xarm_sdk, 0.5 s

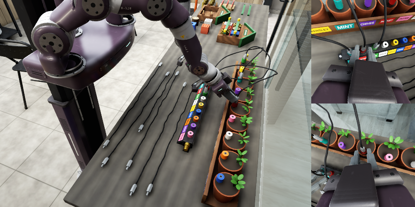R 595 99 146, 64 28 -71, 41 -91 1, 25. L 465 253 87, 66 -26 -70, -37 -93 0, 25. Base. Camera 558 -637 742, -27 67 -69, 93 37 0
right.set_servo_cartesian([595.0, 99.2, 145.7, 179.3, -44.6, 24.7])
right.set_gripper_position(222)
left.set_servo_cartesian([464.8, 252.5, 86.8, -179.6, -45.4, -22.1])
left.set_gripper_position(222)
base.move(0.0, 0.0, 0.0)

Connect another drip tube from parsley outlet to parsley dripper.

right.set_servo_cartesian([529.6, 67.0, 237.3, 173.8, -36.5, 34.2])
left.set_servo_cartesian([425.6, 265.6, 151.5, -173.6, -37.0, -31.4])
base.move(0.0, 0.1, 0.0)
